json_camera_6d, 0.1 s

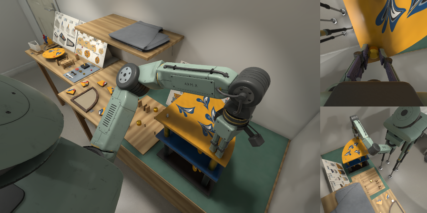R 193 129 551, 0 70 72, 82 -41 40, 28. Base. Camera 1604, 0 -70 -71
{"arm": {"position": [0.193, 0.129, 0.551], "rotation": [-0.574, -0.586, 0.572, 0.819, -0.412, 0.400], "gripper": 0.028}, "base": [0.000, 0.000, 0.000]}

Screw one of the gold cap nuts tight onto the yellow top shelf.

{"arm": {"position": [0.193, 0.129, 0.551], "rotation": [-0.391, -0.658, 0.643, 0.920, -0.282, 0.271], "gripper": 0.000}, "base": [0.000, 0.000, 0.000]}
